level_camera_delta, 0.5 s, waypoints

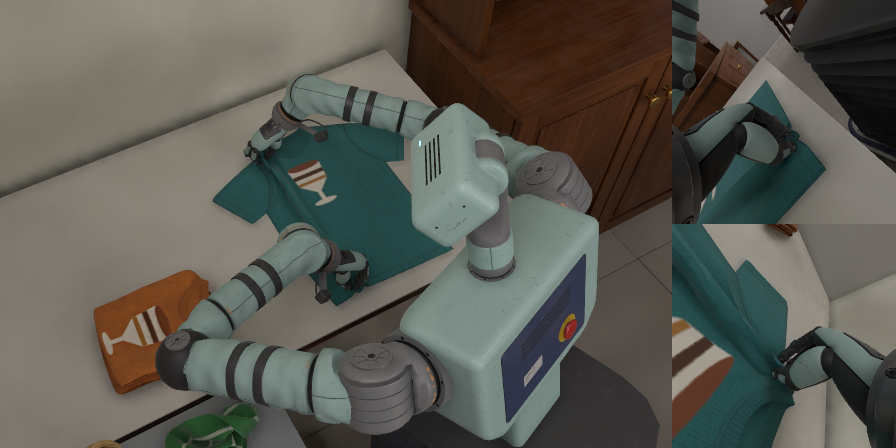R -146 1317 1156, -11 98 18, -89 -1 -46, 1, tips 13 34 103, 17 49 104, 1 48 104. L 40 1318 834, 0 100 0, -87 0 -50, 0, tips 15 -37 102, 18 -49 105, 6 -48 104. Base. Camera 1331, 1 80 60, 100 -1 0

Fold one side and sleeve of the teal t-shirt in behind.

R499496500500500501499t506535477i499474486m503489494 L500496500500500500501t504468479i498527486m498512494 B500500500
